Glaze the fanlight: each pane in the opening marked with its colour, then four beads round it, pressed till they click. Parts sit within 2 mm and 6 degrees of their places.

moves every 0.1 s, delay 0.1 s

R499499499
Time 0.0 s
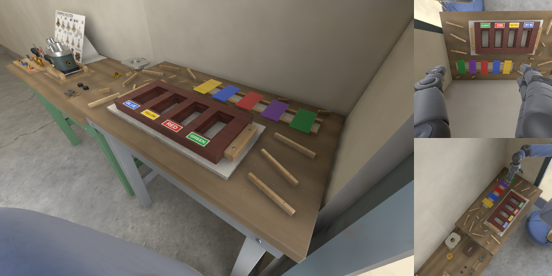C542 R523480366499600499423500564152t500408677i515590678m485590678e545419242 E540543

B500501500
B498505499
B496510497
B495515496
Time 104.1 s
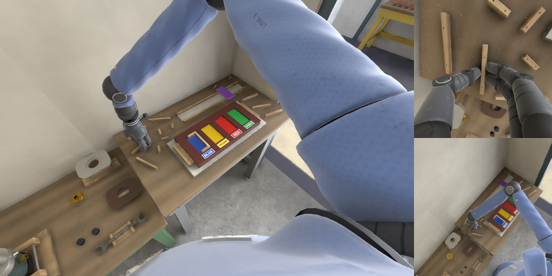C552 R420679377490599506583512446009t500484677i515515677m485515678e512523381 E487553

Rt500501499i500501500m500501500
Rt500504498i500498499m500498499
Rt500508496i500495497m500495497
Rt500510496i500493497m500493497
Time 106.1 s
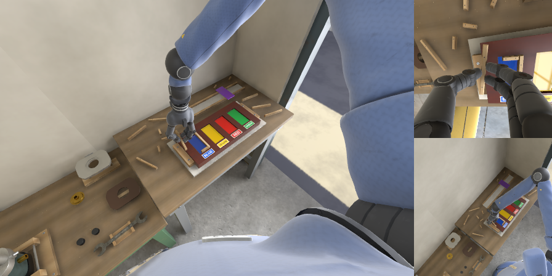C552 R475660372490599495584512552005t500486676i515514677m485514677e557494380 E487553

R530506497499490499500e542526506
R515508498500496499500e523522505
R504509498e512522506
R498505499
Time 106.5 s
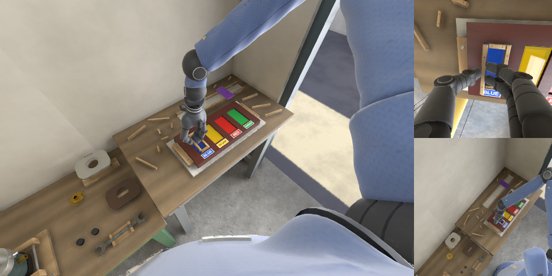C552 R485663371491599493576512564005t500486676i515514677m485514677e576506383 E487553

hold
hold
hold
R500500500499499499500e502508502
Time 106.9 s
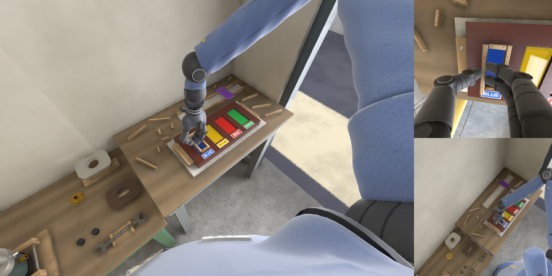C552 R485664371491599493576511563005t500486676i515514677m485514677e576508384 E487553

R499502500497499497500e501513504
R499505500497500497500e499515504
R499506499497500498500e501516504
R499505500e505518504
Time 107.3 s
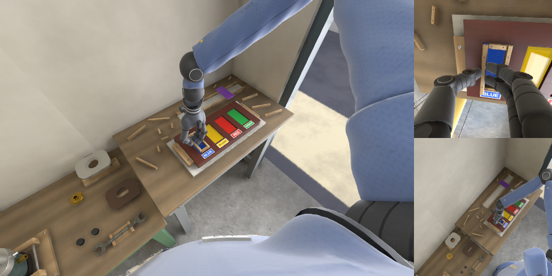C552 R486666372495599488576512564005t500486676i515514677m485514677e576513385 E487553

R499504500e508519504
R500503499e508518503
R499501500502500500500e508514502
R499502499503500502500
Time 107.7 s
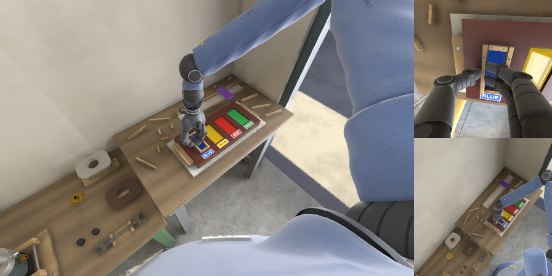C552 R485668372495599488576511564005t500486676i515514677m485514677e579520386 E487553

R500501499504500503500
R500500498504500503500
R500499498
hold
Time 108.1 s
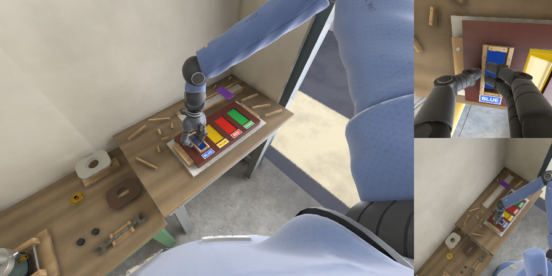C552 R485669372491599493576512564005t500486676i515514677m485514677e582521386 E487553

hold
Rt500506498i500495499m500496499
Rt500502499i500498499m500498499
Rt500499500i500501500m500501500
Rt500498500i500502500m500502500
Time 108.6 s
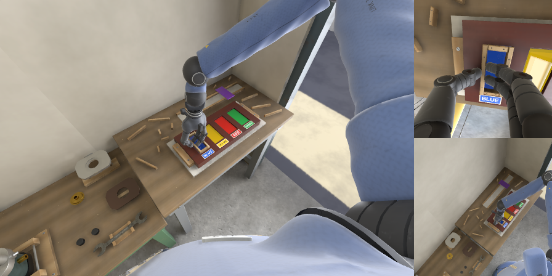C552 R485668372491599493576512564006t500486676i515514678m485514677e582521386 E487553

Ri500502500m500502500
hold
R499499499501500500500i500500499m500499500
R500497498503500497500m500499500e494500501
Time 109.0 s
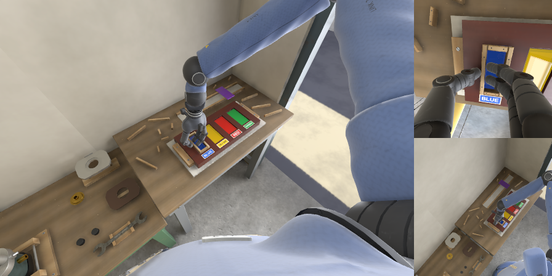C552 R485669372491599493576512564010t500484677i515516678m485516677e582521386 E487553

R500494498504501494500e489501503
R499494498504501494500i500500501e487504503
R499496498504500494500t500498500i500501501m500501500e487504503
R499498498503500496500
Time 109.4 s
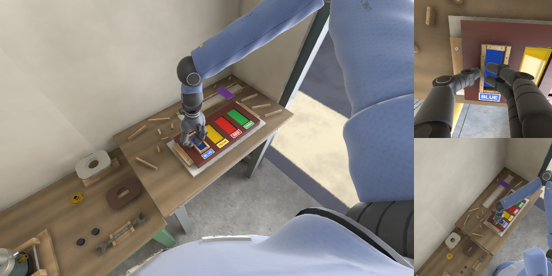C552 R486667372497600498577504564009t500484676i515516677m485515677e578521387 E487553

R499498499t500498500m500502501
hold
Ri500501501
hold
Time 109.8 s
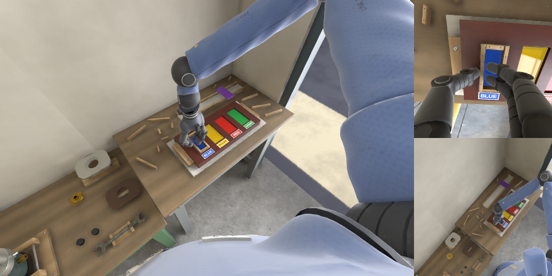C552 R486666372500600500577500564013t500482677i515516678m485517678e575521387 E487553

Ri500501500
hold
R498499498
hold
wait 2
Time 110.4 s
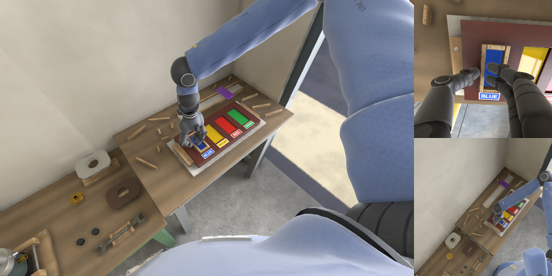C552 R486666372500600500577500564013t500482676i515517678m485517678e575521387 E487553

Rt500505500i500496500m500495500
hold
Rt500505500i500496500m500495500
Rt500505500i500495500m500495500
Rt500505500m500495500
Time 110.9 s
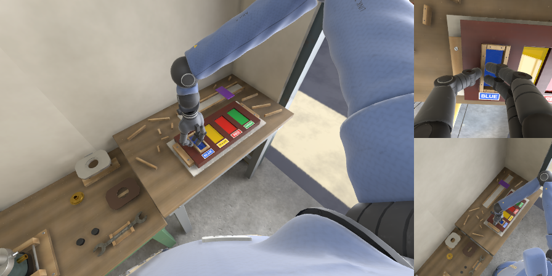C552 R486666372500600500577500564004t500487676i515514678m485512678e575521387 E487553

Rt500505500i500495500m500495500
R499500498t500499500i500495500
R499501498t500505498i500497499m500496498
R499504499t500506498i500497499m500495498
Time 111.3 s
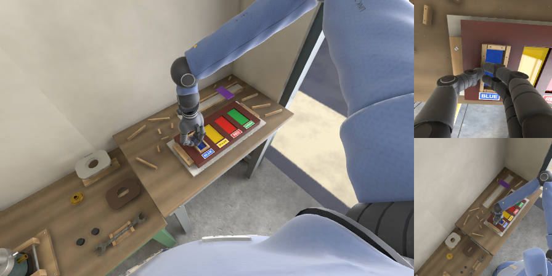C552 R485666372500600500577500564000t500489677i515509678m485509679e575521387 E487553

R499508499t500507498
R500509498
R500509499
Ri500497499
